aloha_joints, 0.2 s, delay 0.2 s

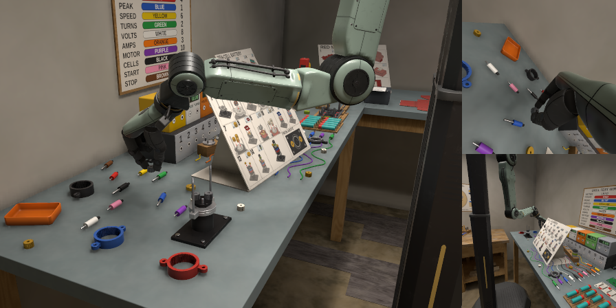R joints -36 1 98 -33 -75 31, 522 186 101, 3 -28 -96, 100 3 2, 2, tips 19 40 149, 21 71 150, 8 53 83, -13 50 74. Torso joints 819. Base. Camera -4 919 443, 37 -86 -34, -92 -40 1
[-0.628, 0.018, 1.712, -0.584, -1.310, 0.535, 0.02, 0.019, 0.040, 0.149, 0.021, 0.071, 0.150, 0.008, 0.053, 0.083, -0.013, 0.050, 0.074, 0.819, 0.000, 0.000, 0.000]

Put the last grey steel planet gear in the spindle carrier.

[-0.845, -0.103, 1.882, -0.586, -1.390, 0.557, 0.00, 0.020, 0.044, 0.148, 0.022, 0.067, 0.150, 0.008, 0.053, 0.083, -0.013, 0.049, 0.074, 0.819, 0.000, 0.000, 0.000]
